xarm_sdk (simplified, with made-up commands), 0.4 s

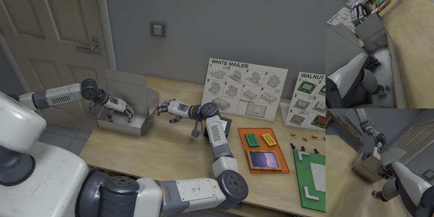R 568 -228 80, 21 52 -83, 5 84 54, 54, tips 15 13 125, 21 81 125, 4 82 125, -12 81 122, -27 83 109. L 549 -9 17, 1 -1 -100, -33 94 -2, 72, tips 15 -3 124, 21 -89 125, 3 -91 126, -13 -90 122, -28 -92 108. Base. Camera -140 -375 894, 67 15 -72, 24 -97 2
right.set_servo_cartesian([568.5, -227.8, 79.7, 146.9, 8.5, 170.8])
right.set_gripper_position(474)
right.move_thumb(14.8, 13.1, 124.6)
right.move_index(20.8, 81.2, 125.2)
right.move_middle(4.0, 82.2, 124.9)
right.move_ring(-12.3, 81.5, 122.0)
right.move_little(-27.3, 82.5, 109.4)
left.set_servo_cartesian([548.6, -9.2, 16.6, -179.1, 0.2, -160.8])
left.set_gripper_position(634)
left.move_thumb(14.8, -3.5, 124.2)
left.move_index(20.8, -88.9, 125.0)
left.move_middle(3.4, -91.2, 125.7)
left.move_ring(-12.5, -89.8, 121.8)
left.move_little(-27.7, -91.7, 108.3)
base.move(0.0, 0.0, 0.0)

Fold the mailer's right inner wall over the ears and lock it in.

right.set_servo_cartesian([571.4, -161.7, 94.9, 149.5, 8.5, 174.1])
right.set_gripper_position(498)
right.move_thumb(14.9, 12.5, 124.5)
right.move_index(20.7, 81.6, 125.2)
right.move_middle(4.0, 86.2, 124.7)
right.move_ring(-12.2, 81.5, 122.0)
right.move_little(-27.7, 83.8, 109.4)
left.set_servo_cartesian([548.3, -7.2, 3.2, -180.0, -0.4, -160.9])
left.set_gripper_position(604)
left.move_thumb(13.9, -8.5, 125.2)
left.move_index(20.7, -89.0, 125.1)
left.move_middle(3.5, -93.7, 126.6)
left.move_ring(-12.5, -90.0, 121.8)
left.move_little(-27.7, -91.8, 108.0)
